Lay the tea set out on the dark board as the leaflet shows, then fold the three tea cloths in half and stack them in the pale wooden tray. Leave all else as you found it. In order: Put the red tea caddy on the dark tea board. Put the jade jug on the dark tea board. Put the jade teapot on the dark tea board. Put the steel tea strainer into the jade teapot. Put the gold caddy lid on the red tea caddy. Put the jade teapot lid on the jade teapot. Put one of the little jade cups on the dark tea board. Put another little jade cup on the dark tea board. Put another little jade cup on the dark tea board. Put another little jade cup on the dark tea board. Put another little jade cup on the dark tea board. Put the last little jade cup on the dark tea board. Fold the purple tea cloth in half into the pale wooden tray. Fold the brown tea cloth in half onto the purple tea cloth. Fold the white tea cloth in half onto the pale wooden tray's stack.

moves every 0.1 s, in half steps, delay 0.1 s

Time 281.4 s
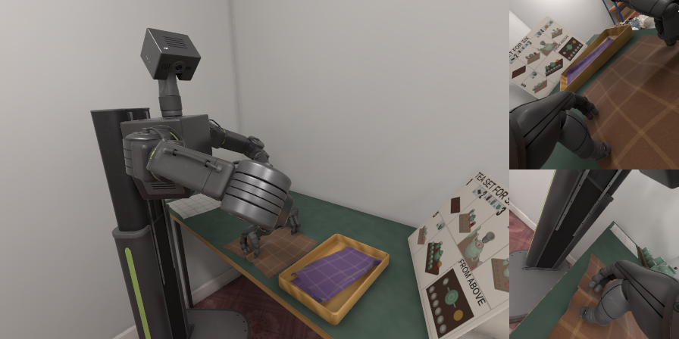C515 R490615420499600502434498575032t512517605i520561605m505562605r492534556l482533550e499533342 L525615455501600498434502575048t512491604i520430605m505430605r492467555l482467550e494550544

hold
R497500500 L497498500
hold
hold
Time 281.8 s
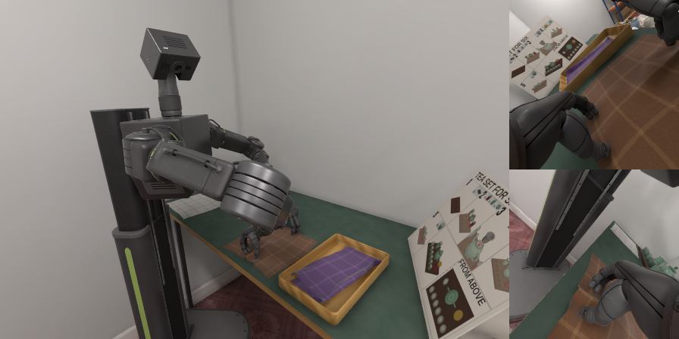C515 R491616420499600502434498575032t512517604i520561605m505562605r492534556l482533550e499534342 L525616455501600499434502575048t512491604i520430605m505430605r492467555l482467550e494551543

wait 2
Rt501499500 L500500500t501500500
hold
L500502500
R499502498 L499504498
R499504498 L499506498
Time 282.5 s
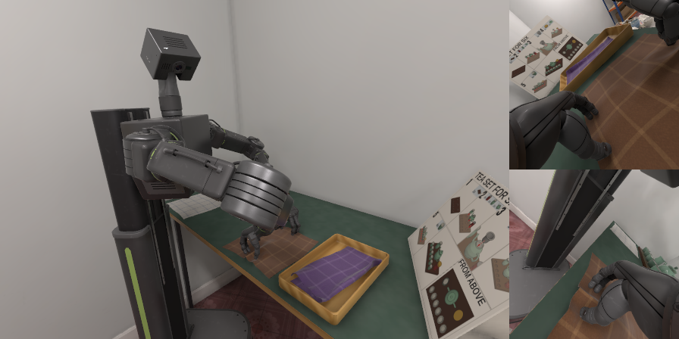C515 R490616420499600502434498575032t512517604i520561605m505562605r492534556l482533550e499534342 L525616455501600499434502575048t513491604i520430605m505430605r492467555l482467550e493551544

Rt501500500
Lt500499500
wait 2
Rt500504500i500495500m500495500 Lt500494500i500505500m500505500
hold
Ri500494500m500495500 L498504501i500505500
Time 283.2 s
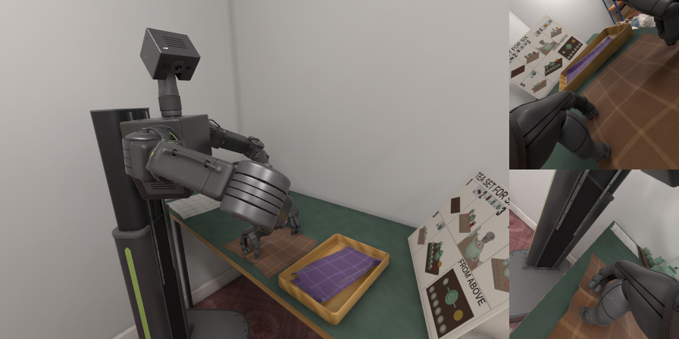C515 R490616420499600501434498575029t512517604i520560606m505558605r492534556l482533550e499534342 L525616455501600499434502575045t512492604i520433605m505433605r492467555l482467550e494551543

Rt500505500i500493500m500495500 Li500505500m500505500
Ri500493499m500495500 Li500505500m500505500
Rt501506500i500497499m500495500 Lt500499500i500505500m500505500
R499506498t501506500m500495500 Li500506500m500505500
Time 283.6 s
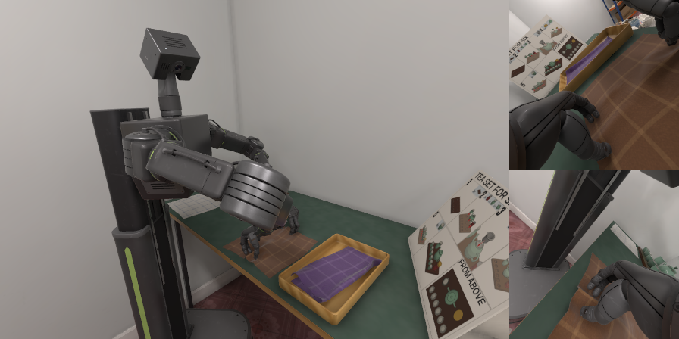C515 R490616420499600502434498575024t512519605i520557606m505553605r492534556l482533550e499534342 L525616455501600499434502575041t513491604i520437606m505438605r492467555l482467550e494551543

Rm500495500 Li500506500m500505500
R498504501t501506500m500495500 L497504500i500507499m500505500
Rt501501500m500494500 Li500507499m500505500
Rm500494499 Li500503499m500505500
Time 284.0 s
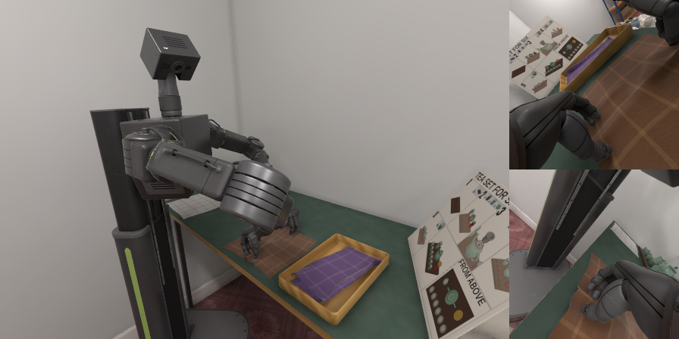C515 R491616420499600501434498575018t512521605i520556605m505547606r492534556l482533550e499534342 L525616454501600498434502575037t512492604i520441606m505444605r492467555l482467550e494551543

Rm500494499 Lm500505500
R497502500m500495500 Lm500505500
Rm500495500 L498506501t501497500m500501499
R497504500t501510498i500497499m500498498 Lt501485499i499506499m500506497r500500499
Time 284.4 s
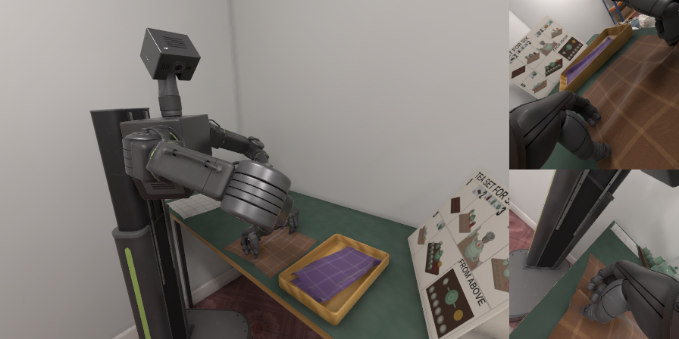C515 R491616420499600501434498575015t512520605i520556605m505540605r492534556l482533550e499534342 L525616454502600498434502575035t512492604i520443605m505446606r492467555l482467550e494551543

Rt502522494i499491498m499494496r500500498l500500498 Lt502474495i498511497m499511495r500500498l501500498
Rt503532488i498486496m499491493 L498504501t503466492i498514496m499513494r500500497
Rt503528488i498488496m499490494r500500497l501500498 Lt503468491i499511496m499510496
R499500498i499492497m499489493l501500498 L499500498500500500500t499508503i501494503m501494504r500500502l500500502
